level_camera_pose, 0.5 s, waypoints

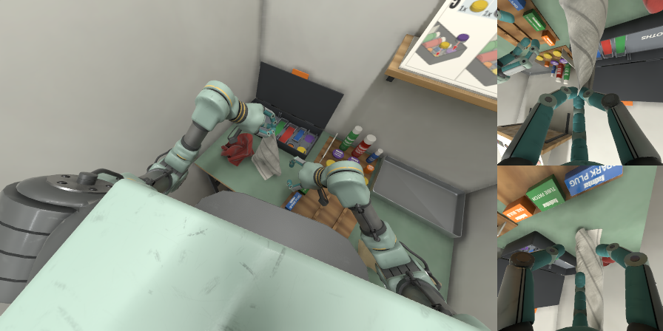R 177 582 295, -25 84 49, -96 -28 -1, 55, tips 0 -35 147, 31 18 146, -30 18 146. L 76 447 410, 66 69 30, -71 44 56, 0, tips 0 5 147, 7 -7 148, -3 -4 147. Base. Head 22 60. Camera 1526, 0 87 50, 100 0 0
R544645324475584549404472499055t500500500i500500500m500500500 L519612352566569530429544556000t500500500i500500500m500500500 B500500500 E500500

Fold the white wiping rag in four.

R544645324474582550404471497055 L519609353566567534428543555030t500476485i473519476m525517477 E497499
